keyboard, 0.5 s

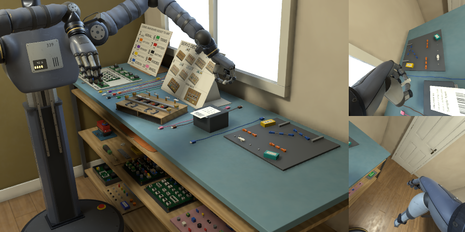R -294 376 1250, 0 100 0, 53 0 -85, 96, tips 15 -12 123, 21 106 124, 4 106 125, -13 107 122, -28 104 102. L 194 554 1606, 0 100 -1, -92 0 40, 2, tips 18 -33 107, 19 -56 108, 7 -44 64, -10 -42 58, -21 -41 52. Base. Camera 1544, -2 40 92, 100 5 0

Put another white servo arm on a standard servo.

L> a83 f25 w42 e27 x2
